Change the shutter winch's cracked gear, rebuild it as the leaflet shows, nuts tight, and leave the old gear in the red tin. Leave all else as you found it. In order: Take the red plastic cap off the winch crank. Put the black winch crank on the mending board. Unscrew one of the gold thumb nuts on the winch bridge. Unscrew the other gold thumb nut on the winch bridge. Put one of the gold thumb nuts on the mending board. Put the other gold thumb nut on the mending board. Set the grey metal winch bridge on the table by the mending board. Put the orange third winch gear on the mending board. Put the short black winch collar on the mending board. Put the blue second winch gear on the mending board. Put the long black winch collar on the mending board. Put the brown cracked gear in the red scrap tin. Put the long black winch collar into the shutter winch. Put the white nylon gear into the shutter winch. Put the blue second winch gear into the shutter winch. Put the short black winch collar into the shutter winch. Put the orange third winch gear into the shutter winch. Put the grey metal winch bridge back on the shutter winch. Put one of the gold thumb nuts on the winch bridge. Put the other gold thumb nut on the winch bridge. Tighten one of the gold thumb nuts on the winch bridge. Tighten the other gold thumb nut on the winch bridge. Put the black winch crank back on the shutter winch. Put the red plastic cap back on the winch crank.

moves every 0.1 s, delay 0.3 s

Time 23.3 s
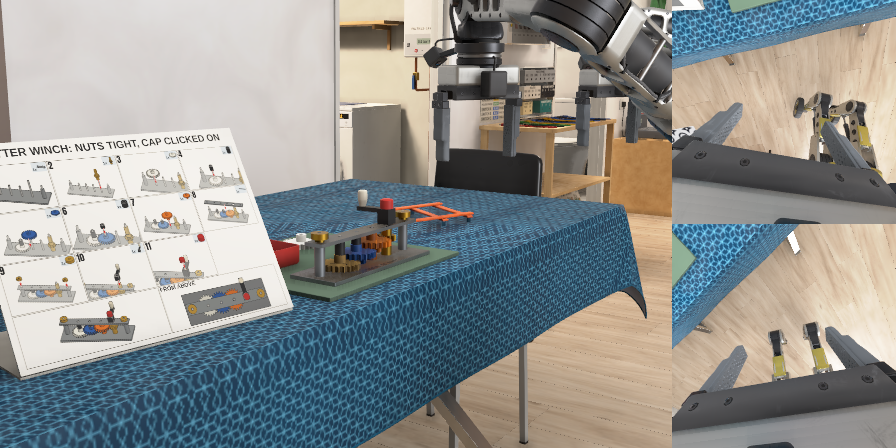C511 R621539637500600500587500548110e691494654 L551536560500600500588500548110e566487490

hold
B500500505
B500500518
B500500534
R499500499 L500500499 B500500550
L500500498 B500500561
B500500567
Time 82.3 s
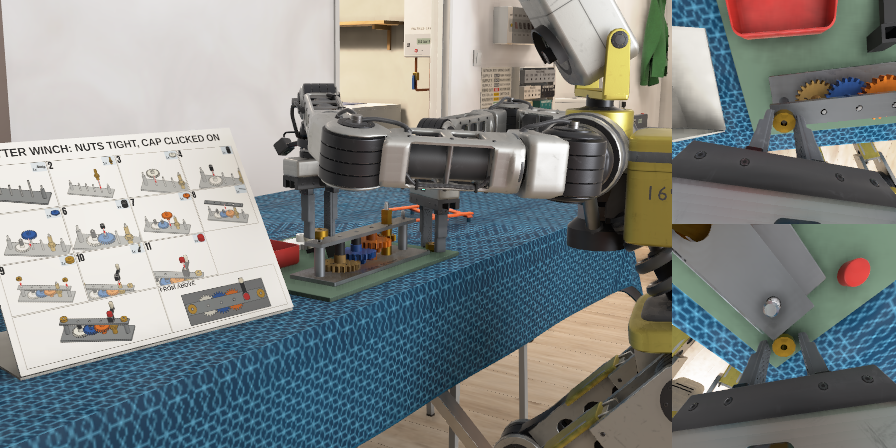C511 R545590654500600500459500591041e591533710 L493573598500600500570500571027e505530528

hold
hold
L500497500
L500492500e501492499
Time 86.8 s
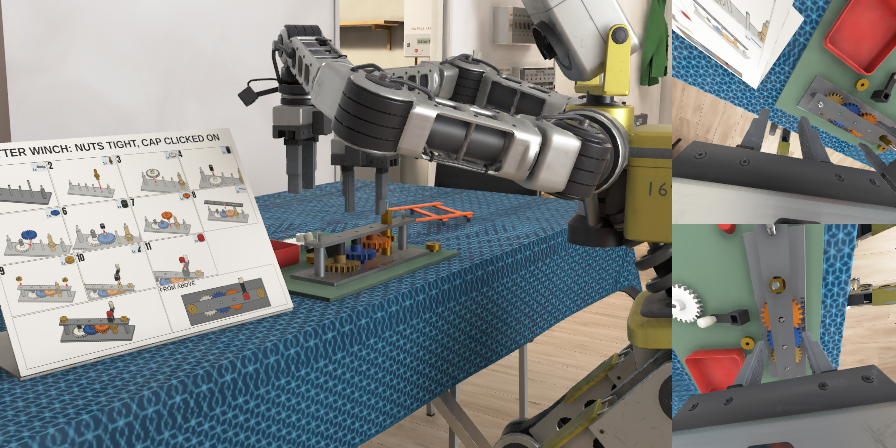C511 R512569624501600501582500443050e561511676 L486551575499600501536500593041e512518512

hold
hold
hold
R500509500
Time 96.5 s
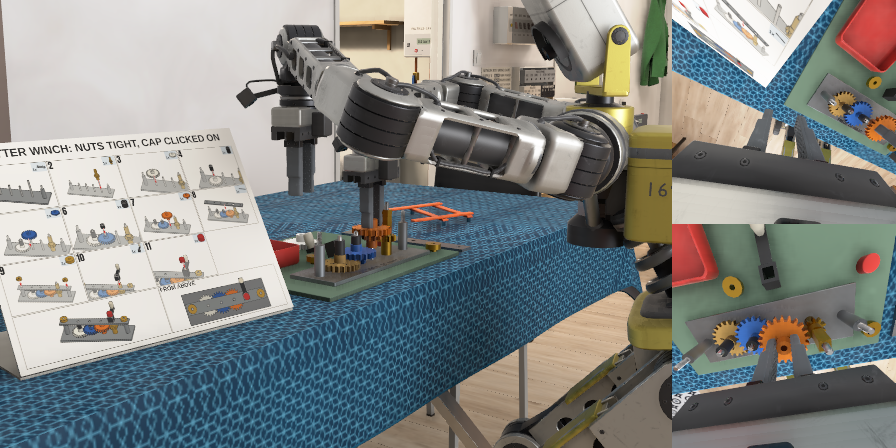C511 R515570629500600500559500581019e563518683 L488550575499600499538501593032e512518512

R496479538 L521507546500506499500e492496536
R494492549 L521510546500506499500
R494499552 L521513544500505500500
R494505552 L520517542501505500500
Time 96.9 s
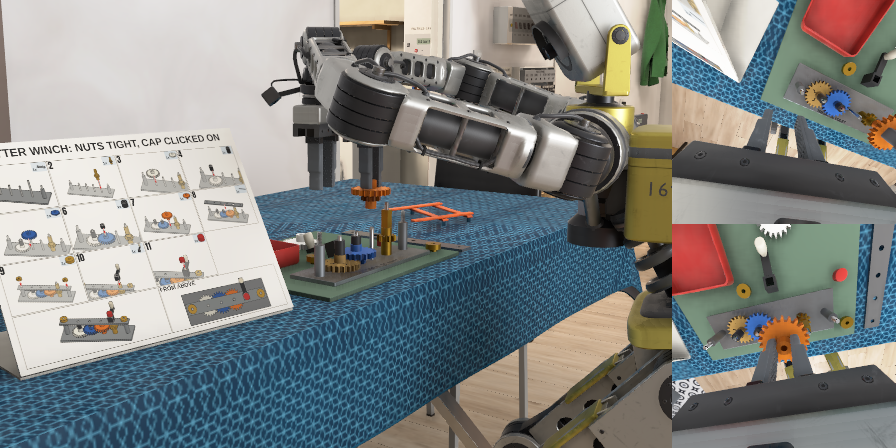C511 R514555637500600500559500581019e566511686 L496552594500600499546501589032e508515526

R495510551 L518522540501505500500
R495515549e515508517 L515528533500506500500
R495520548 L512530524500506500500
R495528543 L507526514501505500500
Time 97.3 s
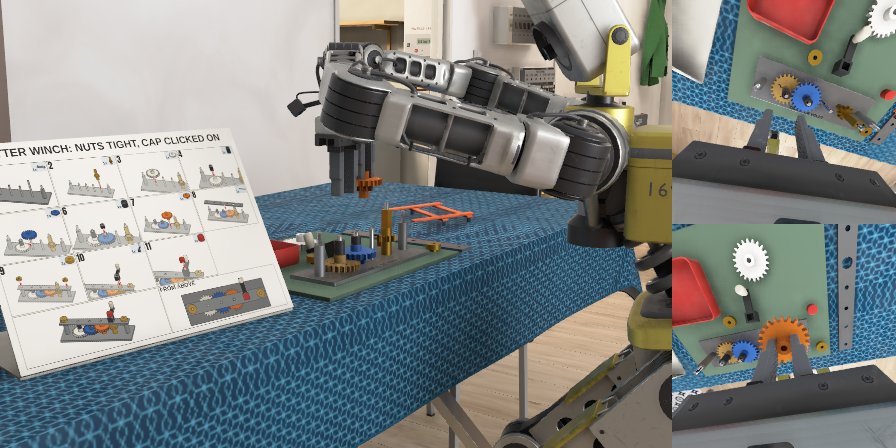C511 R512557659500600499559500581019e573515695 L504559612500600499552501585032e506517542

R495534536 L503520506501504500500
R497537525 L501511501
R499536514
R500527506
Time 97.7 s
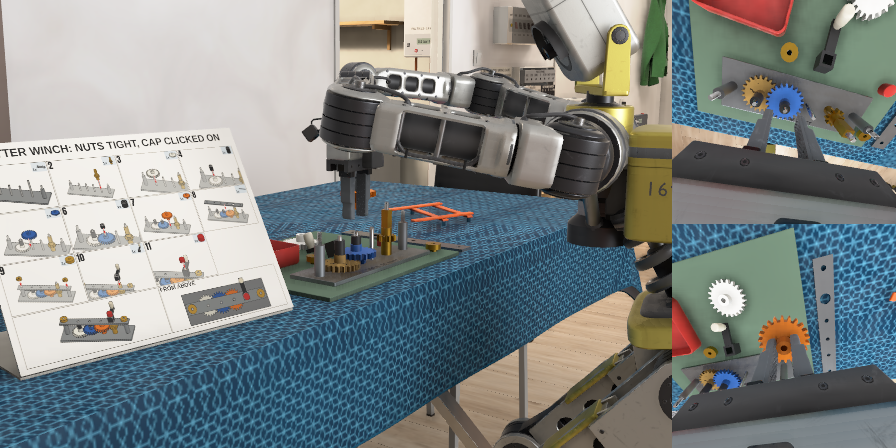C511 R509568677500600499559500581019e577521700 L508570619500600499559501581032e506522548

R500517501
R500510500
R500506500
R500503500
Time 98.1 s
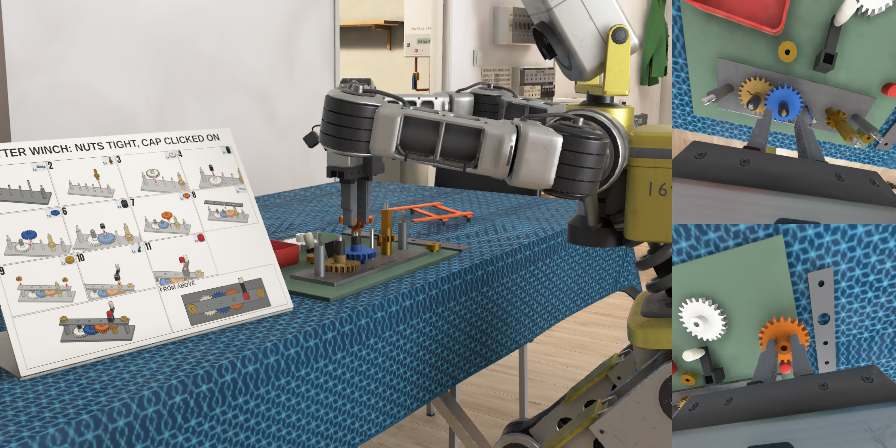C511 R509580681500600500559500581019e578526702 L508571619500600500559500581032e505522548

hold
hold
R500500500500501500515 L500508500
L500516499
R500500500500500500500 L500518499e499506498
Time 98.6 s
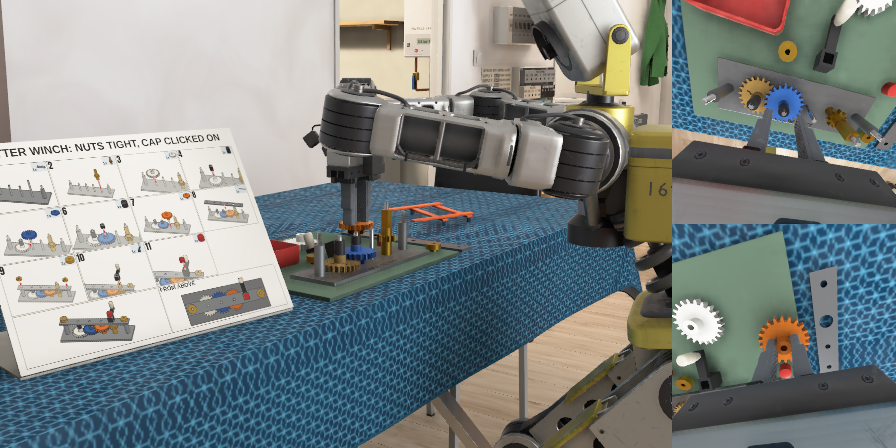C511 R509582681500600500559500581019e578527702 L508571619500600500559500581032e505522548

R500500500 L500515500e499505498
L500511500e500502501
L500507500e500501500
L500503500e500501501
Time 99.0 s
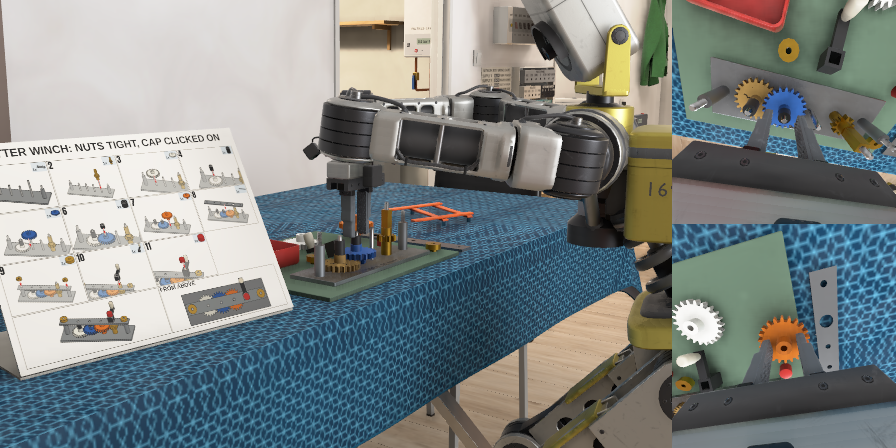C511 R509582681500600500559500581034e578527702 L508578619500600499559500581032e505525547

Le500501501
hold
L500500500500500500468
hold
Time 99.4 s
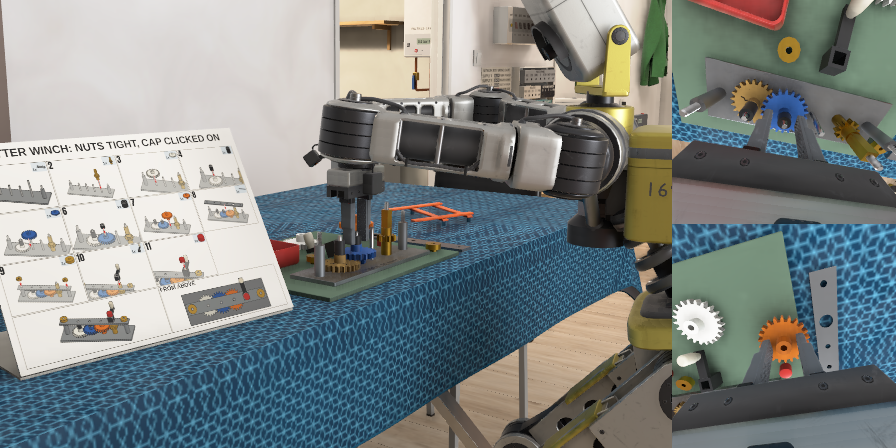C511 R509582681500600500559500581034e578527702 L508580619500600500559500581032e505525547

hold
hold
hold
hold
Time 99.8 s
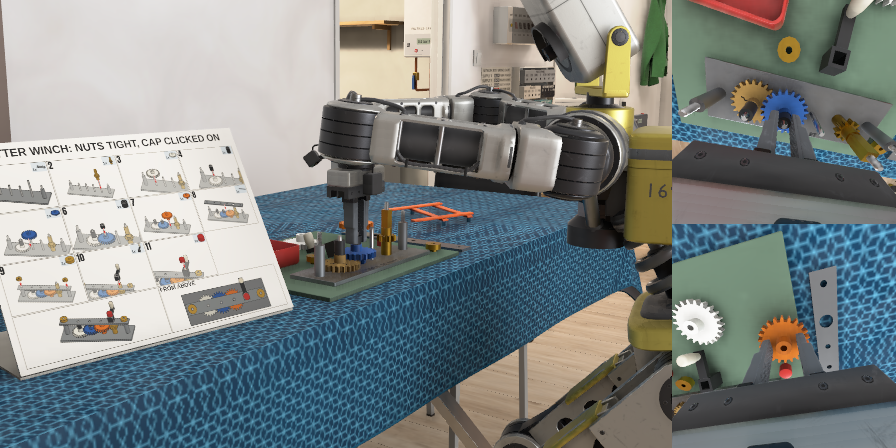C511 R509582681500600500559500581034e578527702 L508579619500600500559500581016e505525547

R500495500 L500494500
R500488500 L500487500
R500480500 L500478500
R500475496e499485497 L499473497500502500500
R499478477 L495475483500509500500
R499485457 L489482467500518500500
R499492445 L485493456500526500500
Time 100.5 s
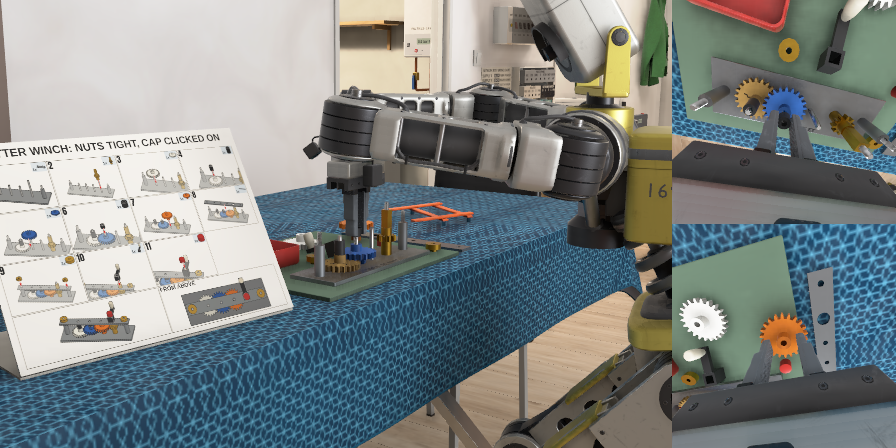C511 R509576681500600500559500581034e578524701 L508573619500600500559500581016e506522547

R498496444 L485502453500530500500
R498498443 L486510454499532500500
R499499443 L486517456499532500500
R499499444 L487525461499532500500e508514463
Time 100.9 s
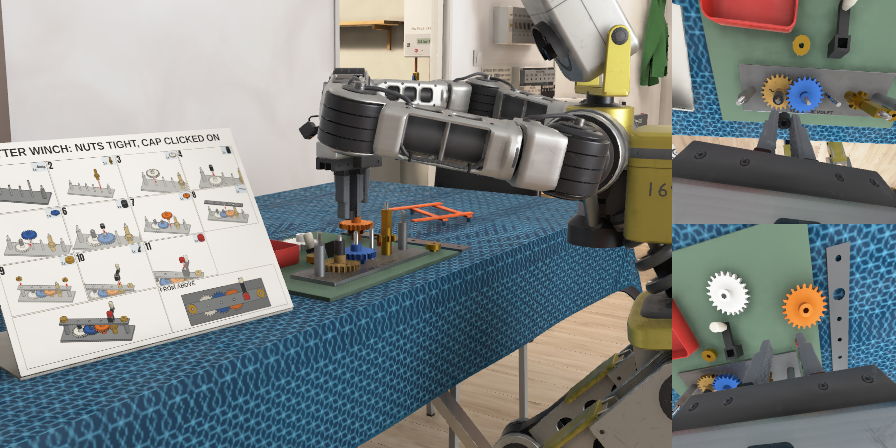C511 R509570663500600500559500581034e572520695 L503567604499600500580500560016e506523530

R499500444 L489532467499532500500e509513467
R499501447 L493536478500529500500
R499503452 L496535488500523500500
R499503464 L498527495500513501500
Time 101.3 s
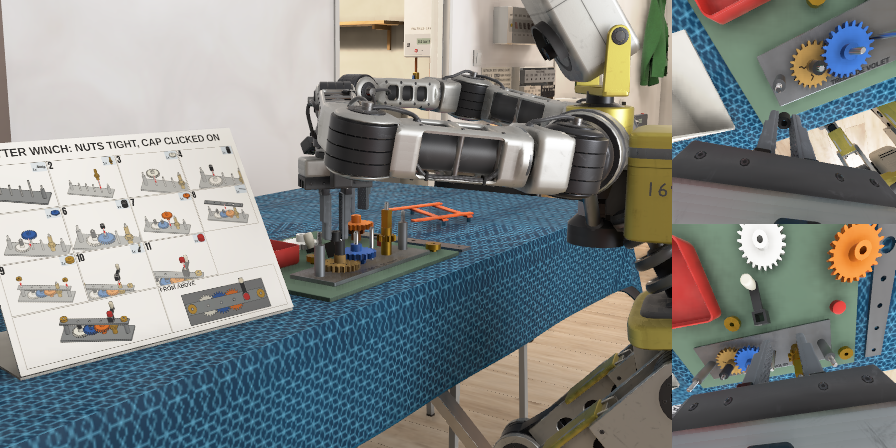C511 R508570639500600500559500581034e562519683 L498575586500600500599500517016e509529514

R499503477 L499518499500505501500
R499502489 L500510500
L500506501
R500500500
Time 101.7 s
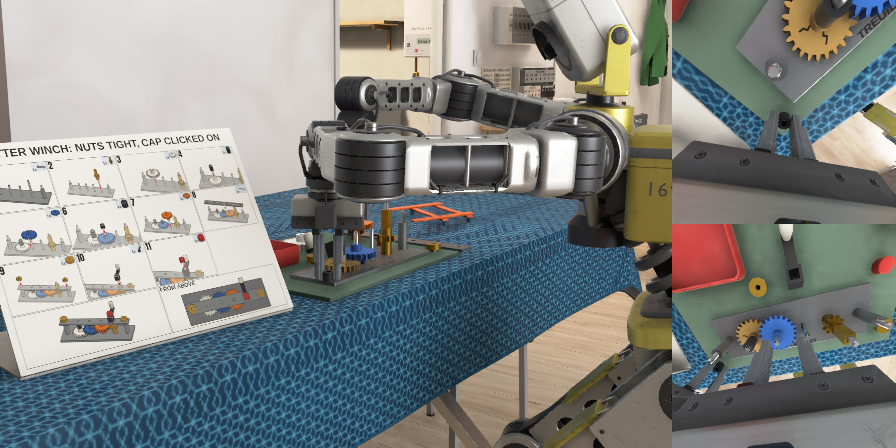C511 R508571621500600500559500581034e557519673 L496588581499600500599501489016e510534511

hold
hold
R500511501 L500500500500500500515
R500522502
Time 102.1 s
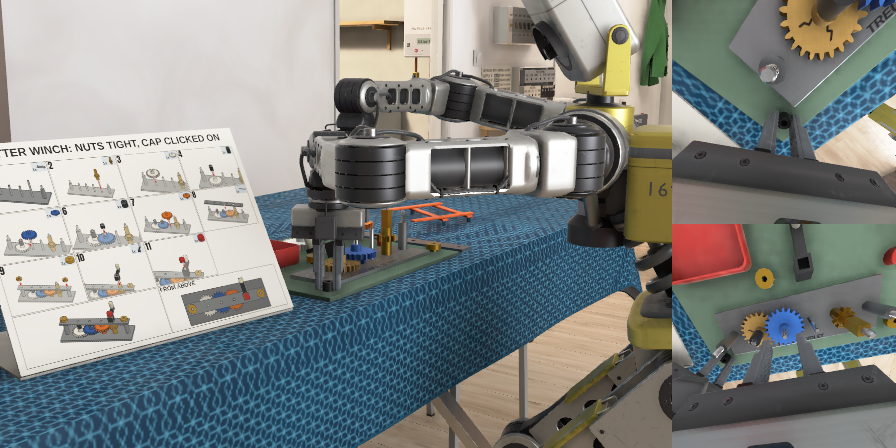C511 R508571619500600500559500581034e556519672 L496590582499600500599501489016e510534511

R500525501
R500521500 L500500500
R500515500e500504501
R500510500
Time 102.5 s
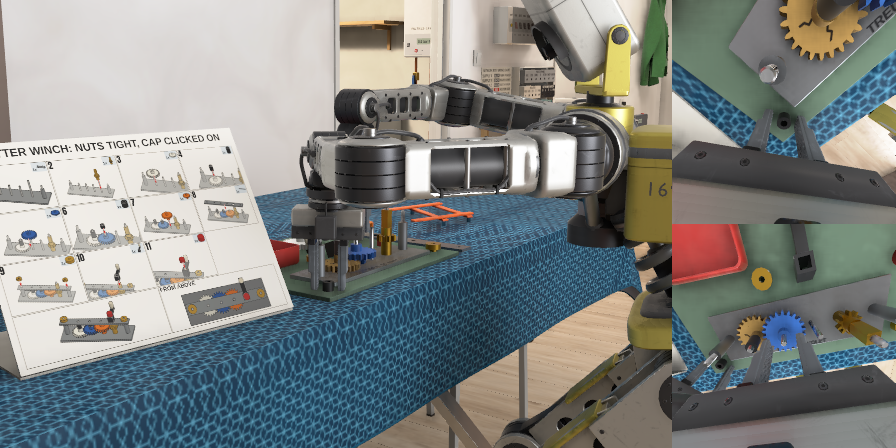C511 R508578619500600500559500580034e556523673 L496591582499600500599501489031e510534511

R500504500
hold
hold
R500500500500500500466
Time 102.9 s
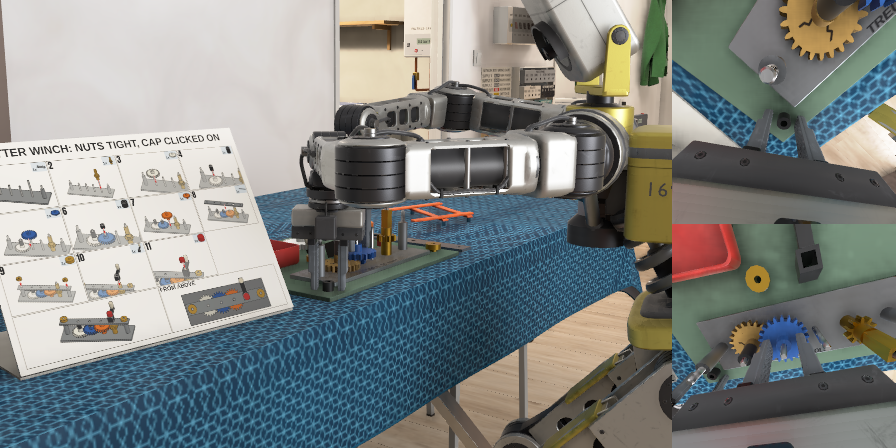C511 R508583619500600500559500581034e556524673 L496591582499600500599501489031e510535511

hold
hold
hold
hold
hold
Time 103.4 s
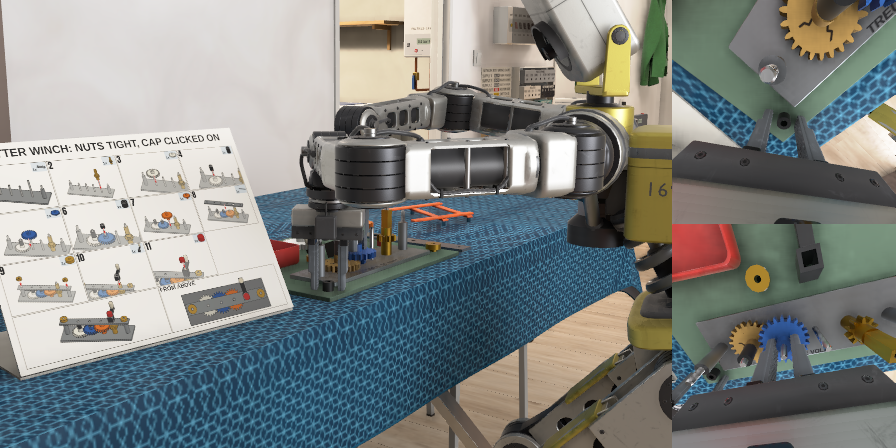C511 R508583619500600500559500581019e556524673 L496591582499600500599501489031e510535511

R500493500
R500486500
R500476500 L500495500
R500468500 L500488500
R500458500 L500480500
R500456503 L501473502500498500500
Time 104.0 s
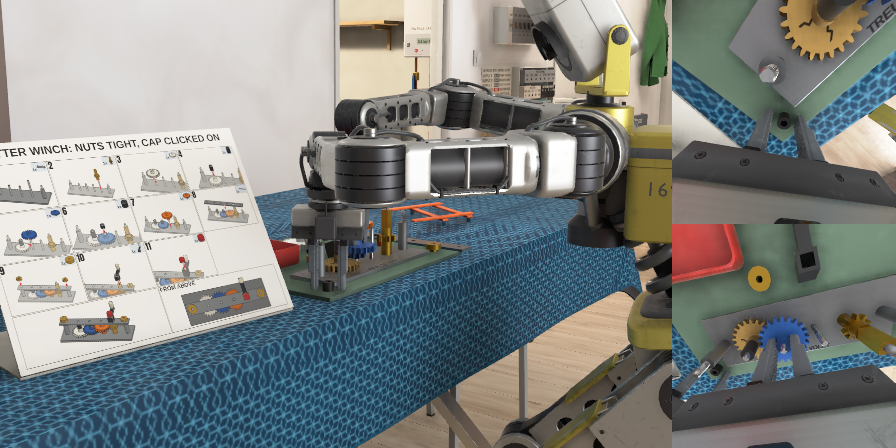C511 R508577619500600500559500581019e556522673 L496590582499600500599501489031e510534511

R499469520 L502464509500488500500
R498488539 L504458520500476499500e494479520
R498501549 L505464534500467499500e491479534
R498508549 L507476544500461500500e491481542
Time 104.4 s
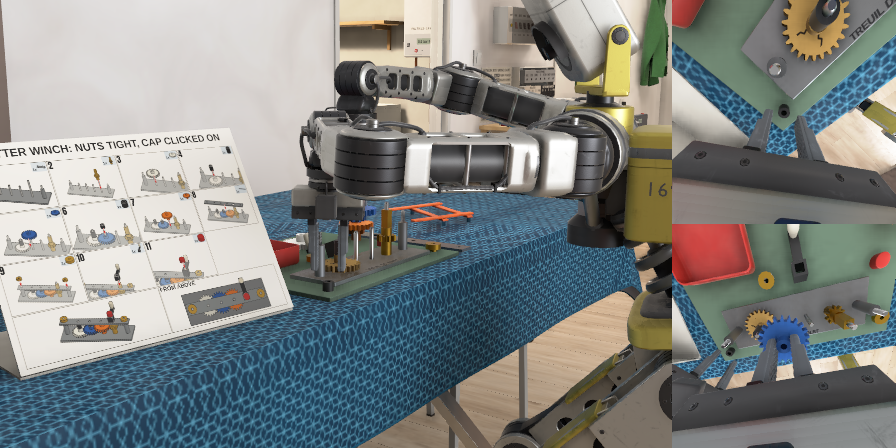C511 R508561622500600500559500581019e558514674 L497578583499600500600501496031e510530513

R498513548 L508490548500459500500
R498517546 L508500544500459500500
R498524542 L506508532501463499500
R499530535 L503511518501469500500
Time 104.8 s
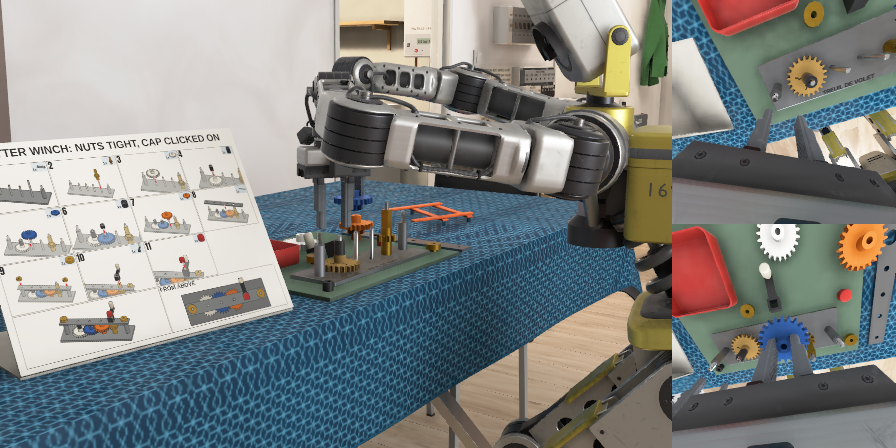C511 R507563643500600499559500581019e565517686 L499567600500600499588501548031e506522529

R499534524 L501508507501482500500
R499534514 L500503502
R500526505
R500518501e500505501 L500500500500500500500
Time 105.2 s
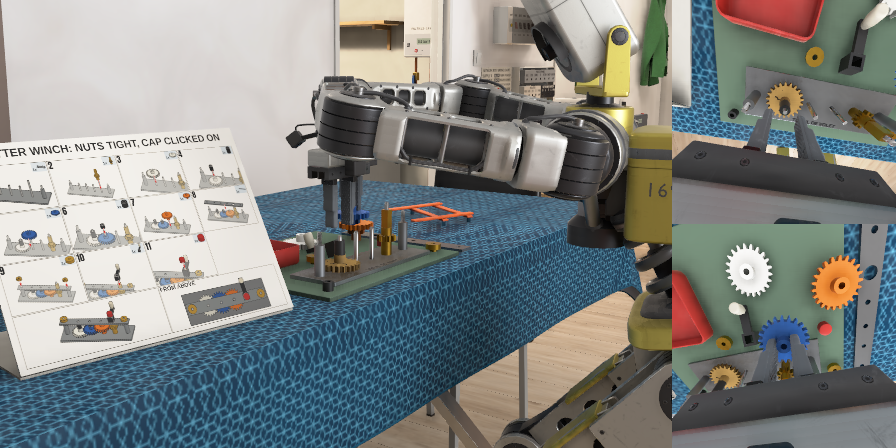C511 R506576658500600500559500581019e569524693 L501571609500600500559500580031e505523538

R500510500
R500505500
hold
R500501500
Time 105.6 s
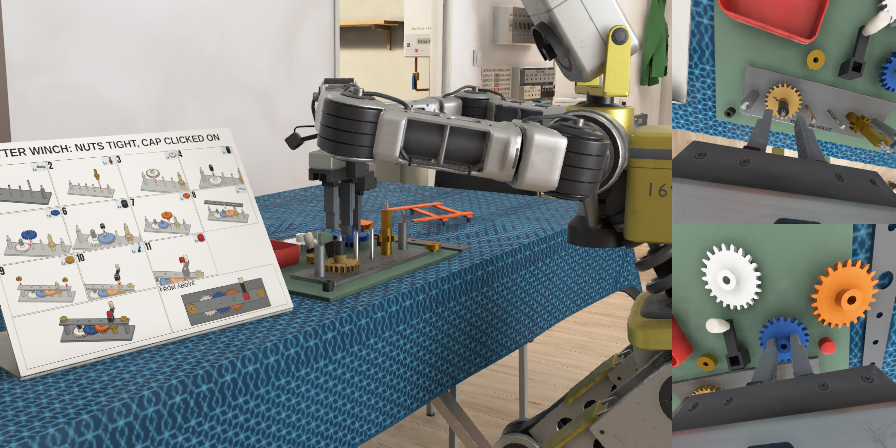C511 R506584659500600500559500581019e569527694 L501571610500600500559500581031e505523538

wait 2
R500501500500500500515 L500509499
L500519499
L500521499
L500517500
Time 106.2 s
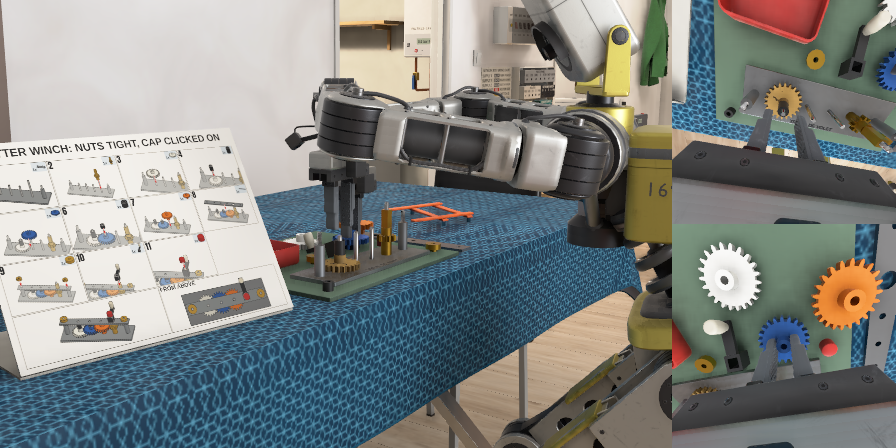C511 R506585659500600500559500581019e569527694 L501571610500600500559500581031e505523538

L500513500
L500508500
L500503500
L500501500
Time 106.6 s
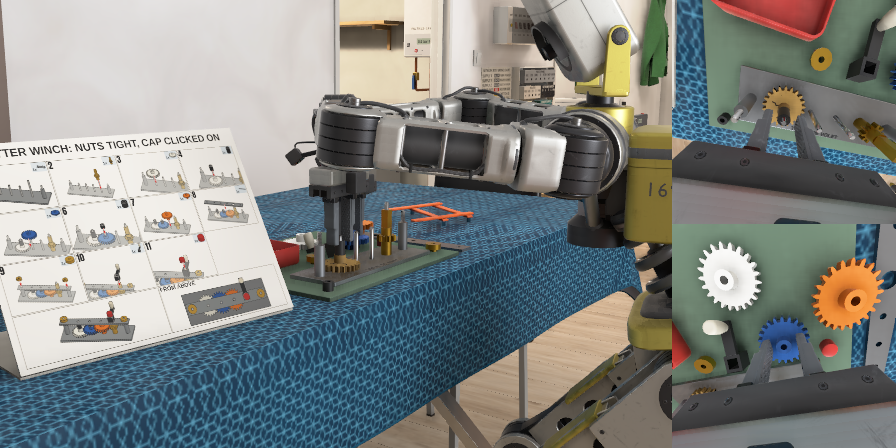C511 R506585659500600500559500581034e569528694 L501579609500600500559500581031e505527537

L500501500500500500468
hold
hold
hold
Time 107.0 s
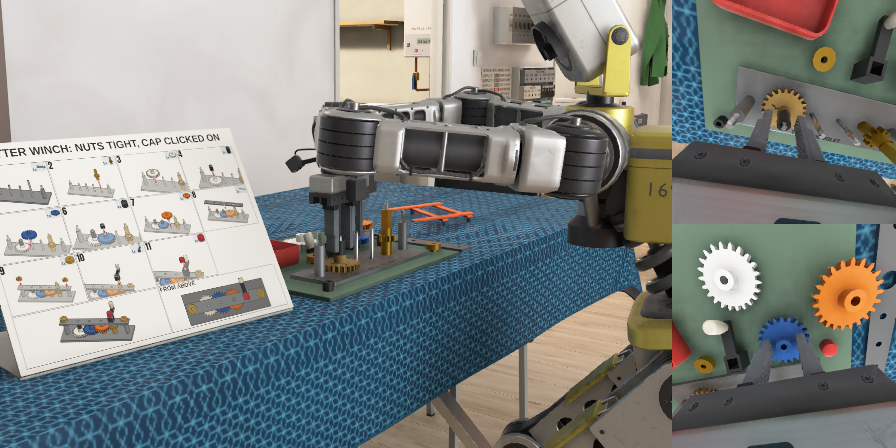C511 R506585659500600500559500581034e569528694 L501581609500600500559500581026e504528537

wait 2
L500496500
L500492500
L500486500
L500482500e502486501
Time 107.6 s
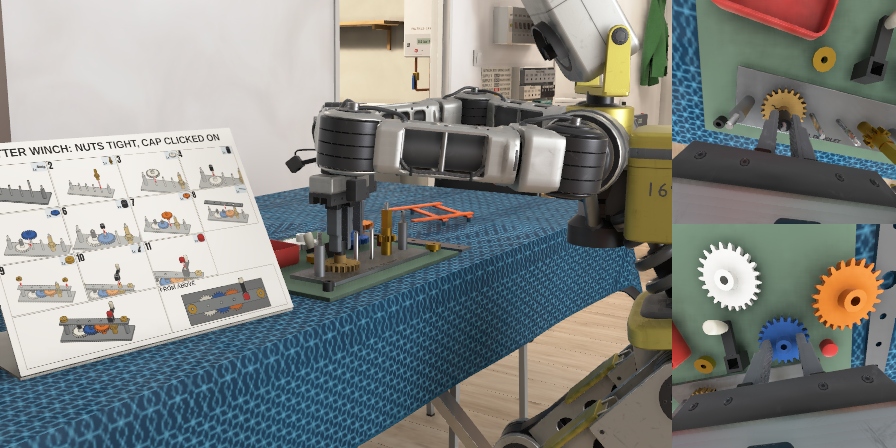C511 R506585659500600500559500581034e569528694 L501580609500600500559500581016e504528537

L500476500e502485502
L497475501499501500500
L481485507500505500500
L464500513500509500500
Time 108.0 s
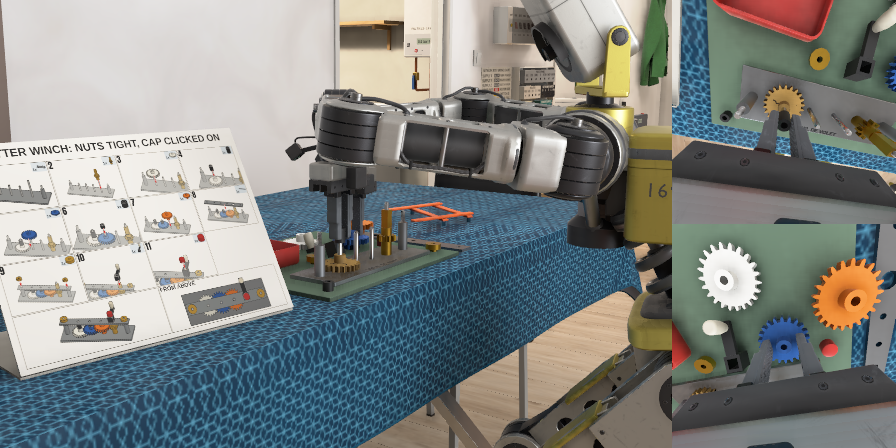C511 R506585659500600500559500581034e569528694 L501573609500600500559500581016e505523538

L460518515500512500500
L466531513500513501500
L477537508500513501500
L487537504500511501500e499516506
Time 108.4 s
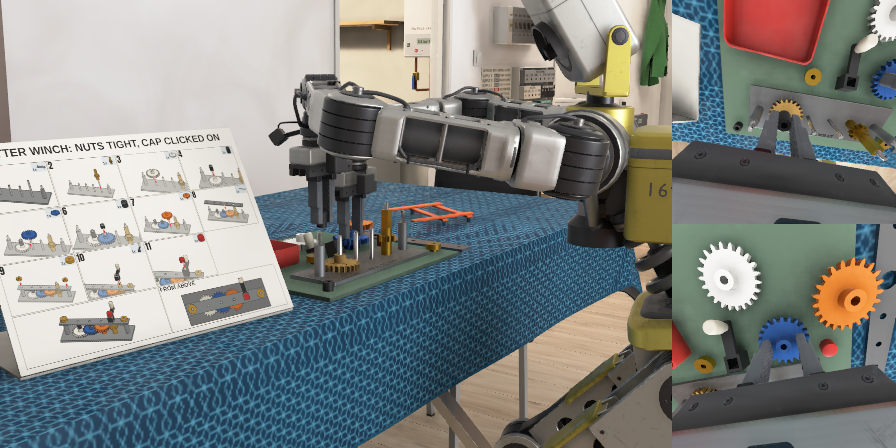C511 R506585659500600500559500581034e569528694 L489572614501600500568500574016e505524544

L495529501e499512502
L499519501501502500500e500506498
L500511500e500503498
L500506500e500502499
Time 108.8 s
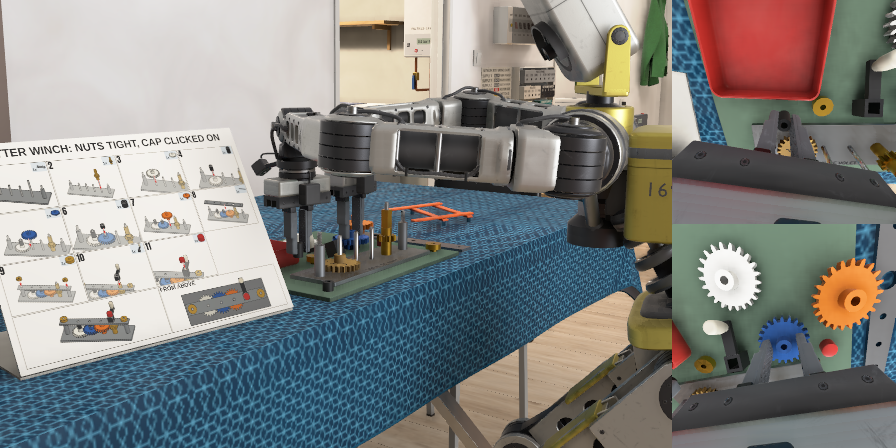C511 R506585659500600500559500581034e569527694 L482586616500600499578500563016e504531548

Le500502499
hold
hold
hold
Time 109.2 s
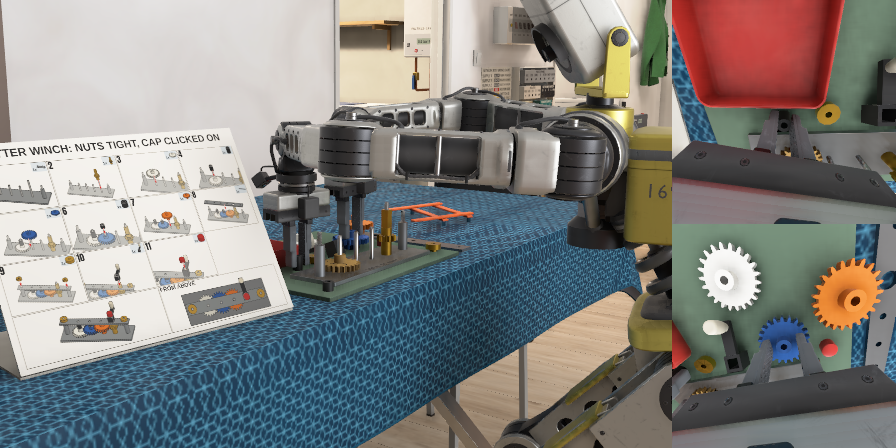C511 R506585659500600500559500581034e569528694 L483589616500600500578500562016e504532547

L500500500500500500515
hold
hold
hold
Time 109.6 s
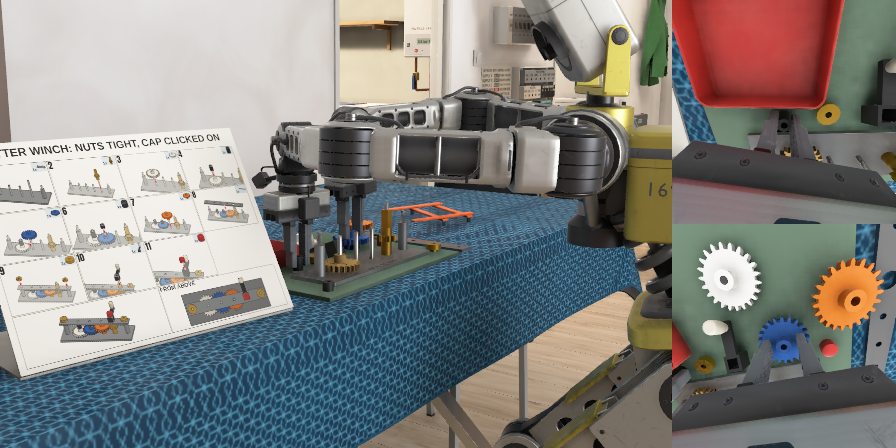C511 R506585659500600500559500581034e569528694 L483589616500600500578500562022e504532547

L500499500
L500494500
L500488500
L502478499500497500500
L507470497499494500503
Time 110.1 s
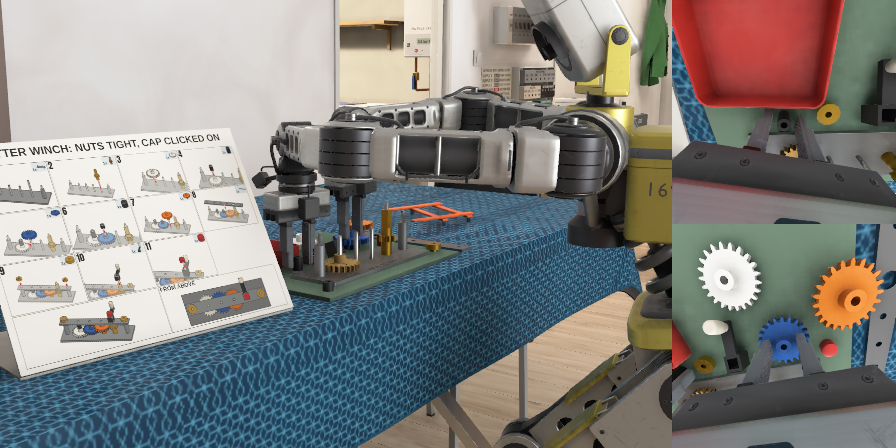C511 R506585659500600500559500581034e569528694 L483588616500600500578500562031e504532547

L516466494499492500500
L525469491500490500500
L532477488500489500500
L534487487500490500500e501490483
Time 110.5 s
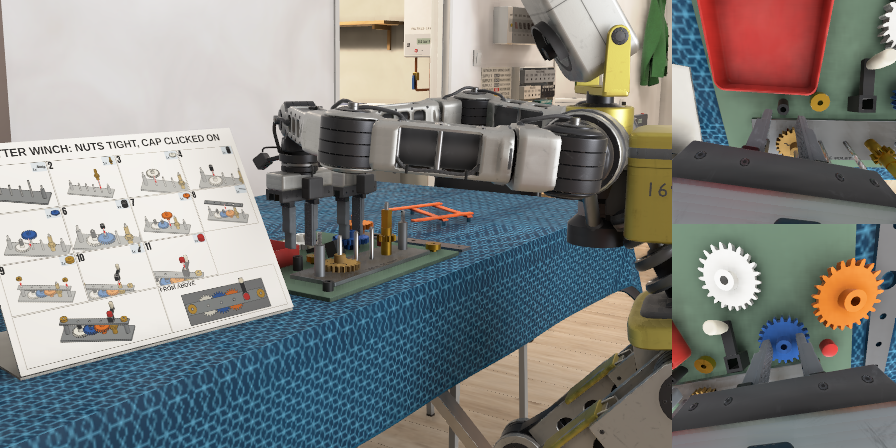C511 R506585659500600500559500581034e569528694 L486577615500600499573500568034e505527546

L527496491500491500500
L517502494499492500500
L508503497
L503501499
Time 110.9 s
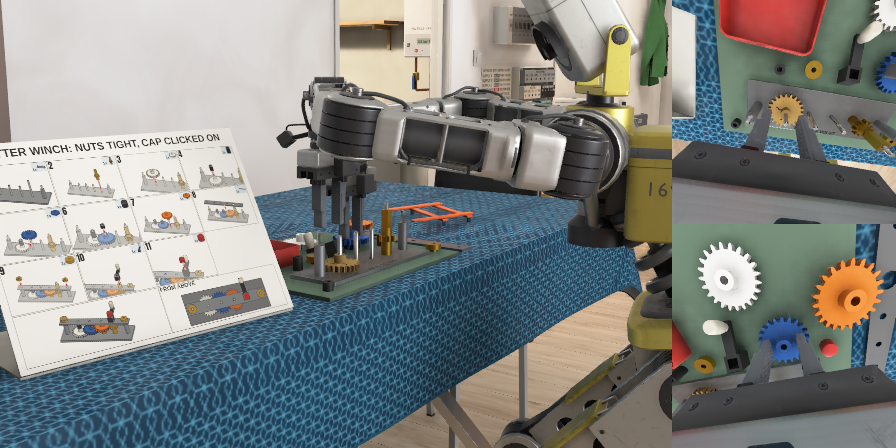C511 R506585659500600500559500581034e569527694 L499570610499600500562501578034e505522539

hold
hold
L500510500501500499500
L500519500
L500524500
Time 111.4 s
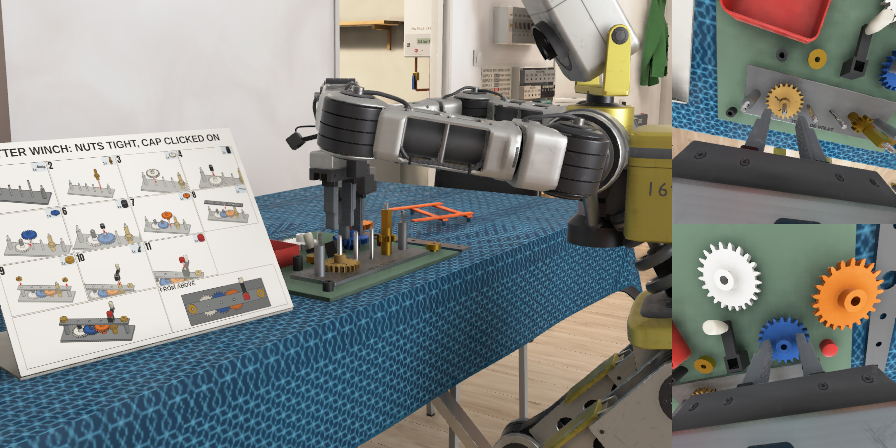C511 R506585659500600500559500581034e569527694 L501571609499600499559501581034e505523538

L500523501
L500521500
L500517500
L500512500
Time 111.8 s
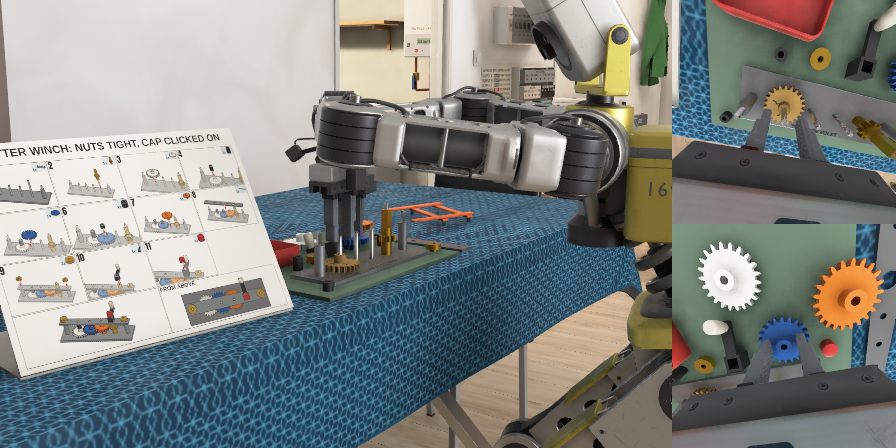C511 R506585659500600500559500581034e569527694 L501579609500600500559500581034e505527538

L500508500
L500504500
hold
hold
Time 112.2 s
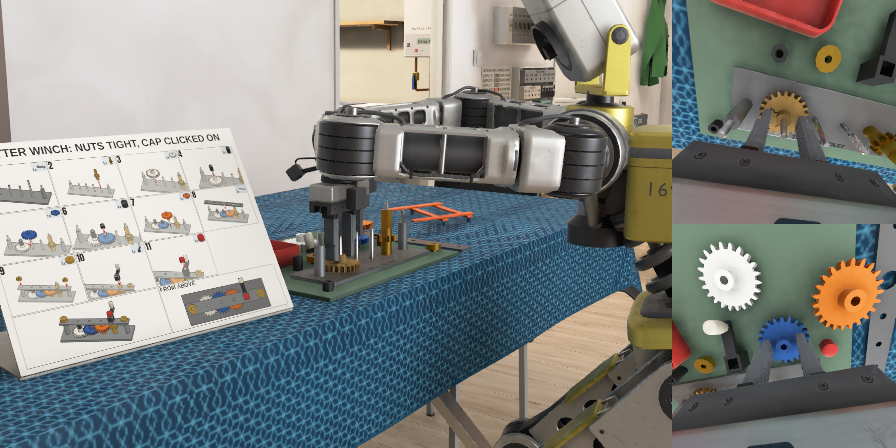C511 R506585659500600500559500581034e569527694 L501585609500600500559500581034e504530538

L500500500501500500465
hold
L500500499500500500500
L500500500
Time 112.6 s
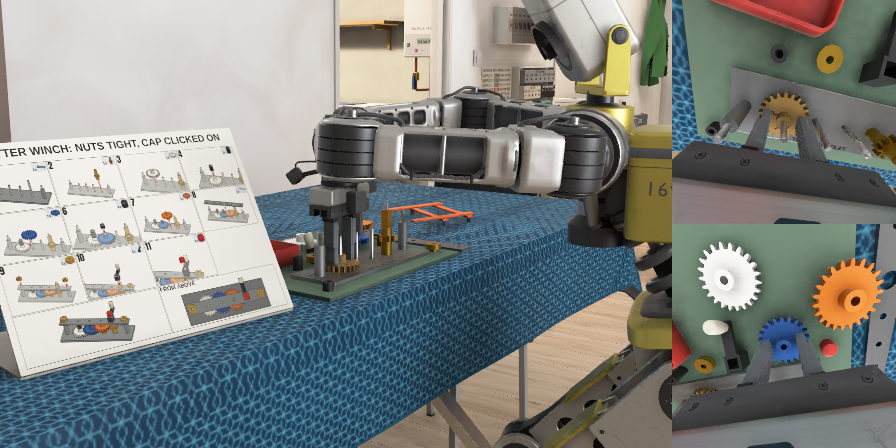C511 R506585659500600500559500581034e569527694 L501586609500600500559500581023e504530537

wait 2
L500494500
L500486500e501489500
L500475500
L500467500
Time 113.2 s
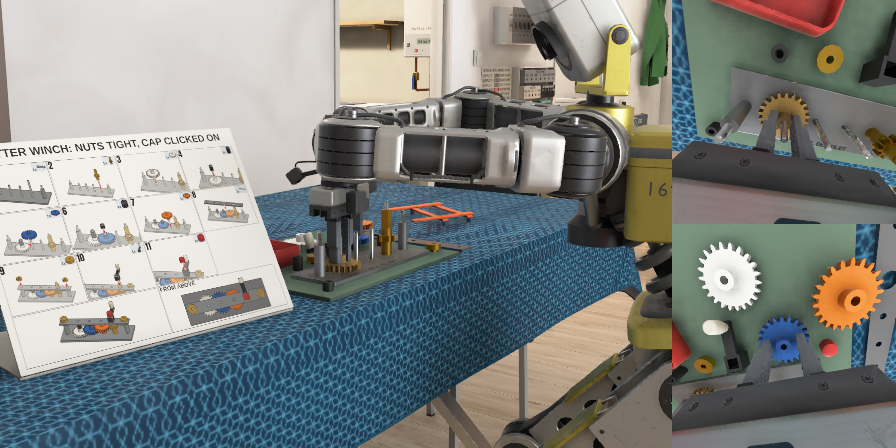C511 R506585659500600500559500581034e569527694 L501586609500600500559500581018e504530537

L500458500
L497456502
L483469509
L467487517
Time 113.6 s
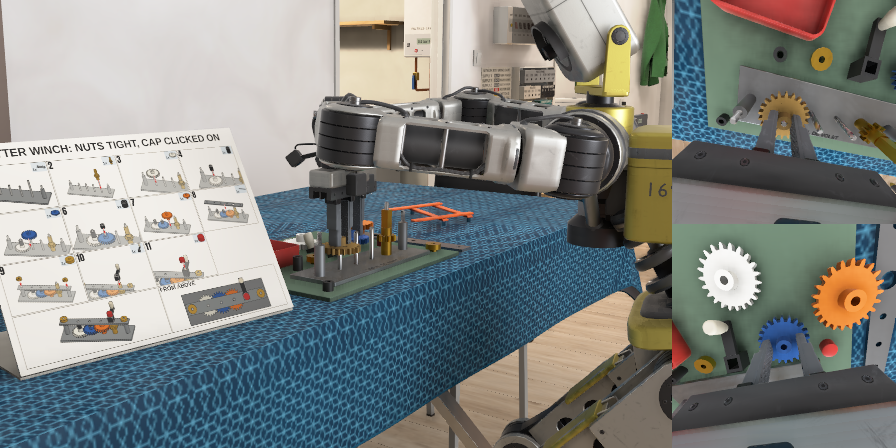C511 R506585659500600500559500581034e569528694 L501574609500600500559500581018e505523537

L459499522
L458505522e503500531
L458509522
L458513521
